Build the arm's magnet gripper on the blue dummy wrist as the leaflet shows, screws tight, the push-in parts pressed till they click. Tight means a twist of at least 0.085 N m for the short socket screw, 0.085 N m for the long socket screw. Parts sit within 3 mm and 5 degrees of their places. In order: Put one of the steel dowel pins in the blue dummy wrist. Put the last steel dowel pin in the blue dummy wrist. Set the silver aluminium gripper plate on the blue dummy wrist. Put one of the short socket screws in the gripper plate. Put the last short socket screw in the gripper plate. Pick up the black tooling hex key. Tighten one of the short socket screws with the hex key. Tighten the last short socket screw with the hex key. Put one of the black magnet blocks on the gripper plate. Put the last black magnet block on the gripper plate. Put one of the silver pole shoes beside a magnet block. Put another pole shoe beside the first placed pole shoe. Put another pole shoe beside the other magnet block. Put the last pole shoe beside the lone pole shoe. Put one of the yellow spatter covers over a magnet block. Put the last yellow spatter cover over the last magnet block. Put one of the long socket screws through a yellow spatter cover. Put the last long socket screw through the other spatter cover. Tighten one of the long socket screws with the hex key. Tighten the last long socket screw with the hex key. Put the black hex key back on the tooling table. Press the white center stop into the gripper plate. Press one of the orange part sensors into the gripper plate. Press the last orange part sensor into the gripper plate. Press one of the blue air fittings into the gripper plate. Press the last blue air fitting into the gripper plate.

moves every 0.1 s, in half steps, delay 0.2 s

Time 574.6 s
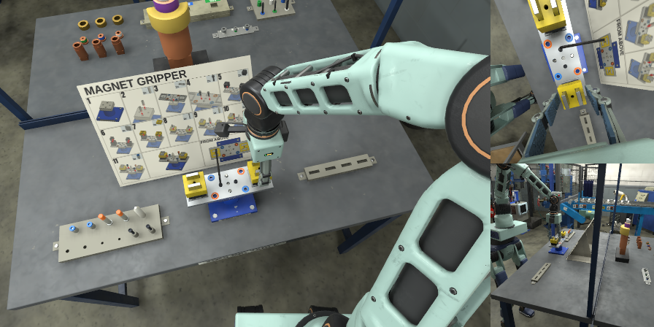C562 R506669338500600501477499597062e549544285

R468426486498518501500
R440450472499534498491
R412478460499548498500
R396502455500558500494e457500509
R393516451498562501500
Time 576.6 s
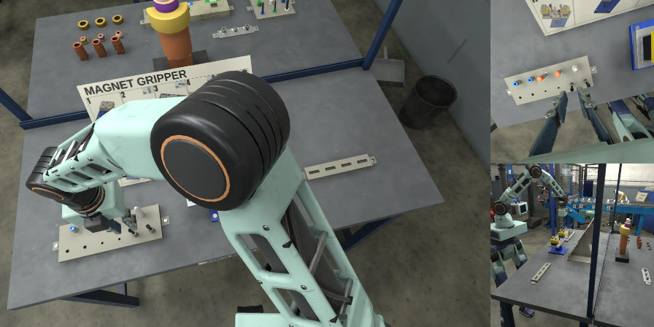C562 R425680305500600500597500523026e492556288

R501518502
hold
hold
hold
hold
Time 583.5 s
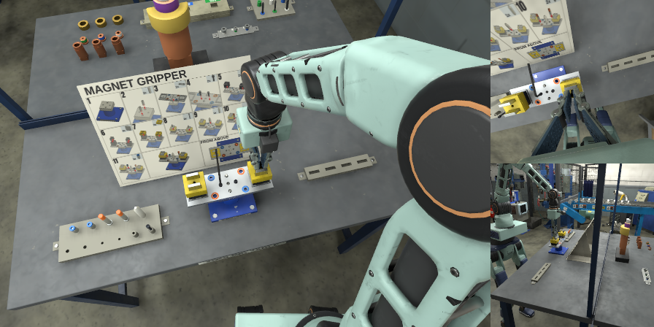C562 R507662338500600501597500523008e535537275

hold
hold
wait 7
R500476500
R496454498
R475444489
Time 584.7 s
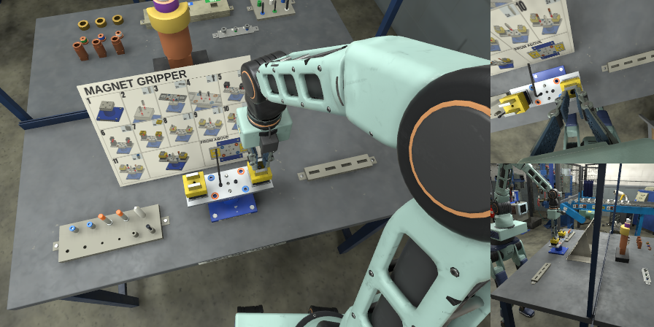C562 R507662338500600501597500523017e535537275

R448448476498500501503
R417470461
R398498451500500500500
R390518446
R388526448
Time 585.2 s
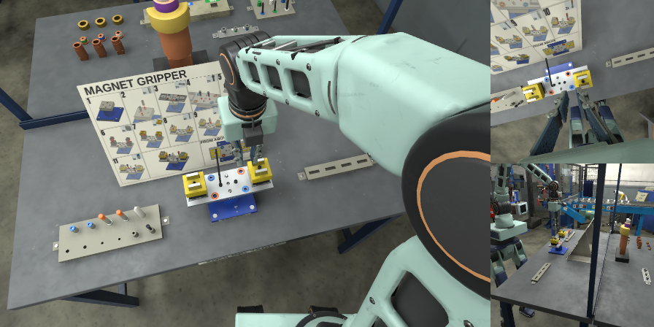C562 R496650334499600500597501523020e532534268

R392530450
R391532448500500500503
R394534448
R394540448500500503503
R396550452
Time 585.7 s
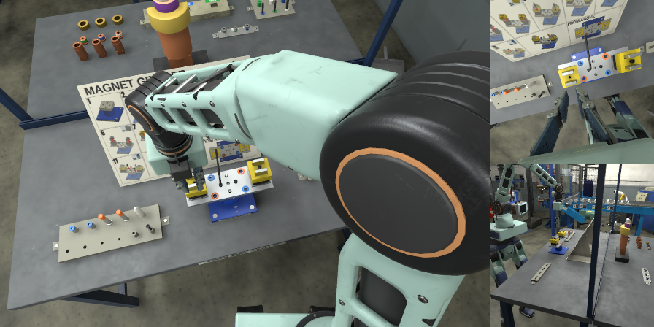C562 R465656320501600501597499523021e521538274

R406562455e434542538
R432572468
R459574480
R479564491
R493550497
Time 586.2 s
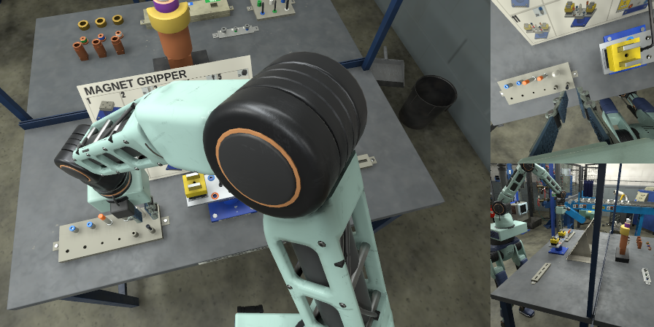C562 R439672308500600500597500523024e503548284

R503538500
R503532500
R501520502
hold
hold
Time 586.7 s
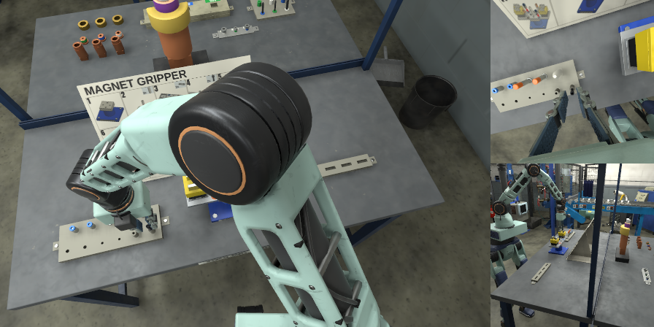C562 R436686307500600500597500523024e496555288

hold
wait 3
R500500500500500500476
hold
hold
hold
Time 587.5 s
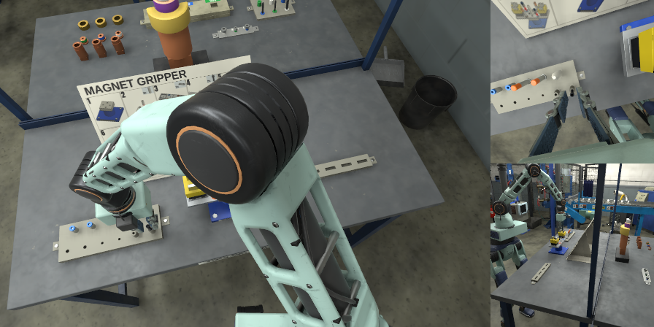C562 R436686307499600500597501523021e496554288

hold
hold
hold
hold
R500476500
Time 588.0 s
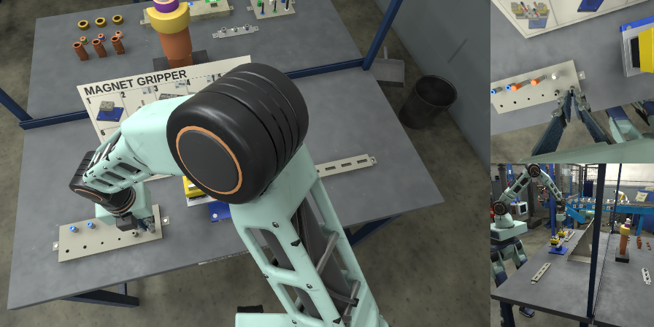C562 R436686307499600500597501523008e496554288

R501452502
R509428506
R521414515
R541406532
R561408547
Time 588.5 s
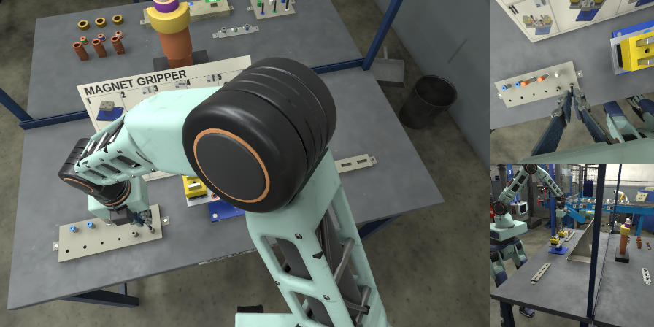C562 R438671309499600501597501523008e503547283

R573412556
R577418558
R578428560
R573446556
R556482543
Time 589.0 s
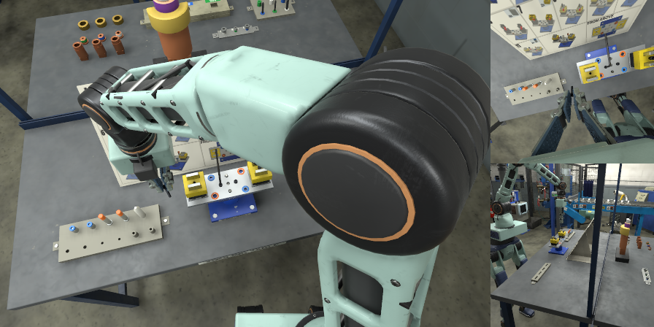C562 R455650321498600501597502523008e518539276

R534516527
R514532512
R502530503e501508519
R502516499
hold
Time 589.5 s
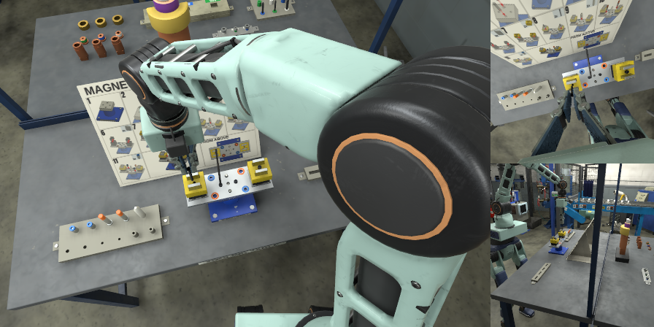C562 R466649329499600500597501523008e523538275

R500500500
hold
hold
hold
hold
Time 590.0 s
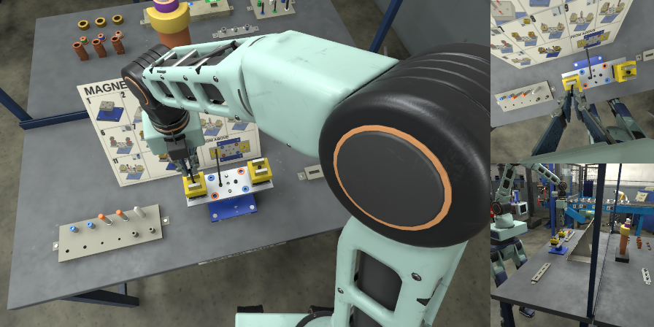C562 R467651329499600500597501523008e523539277

R500506500
R500510500499500498500
R500512500
R500510500
R500510500
R500508500
R500506500
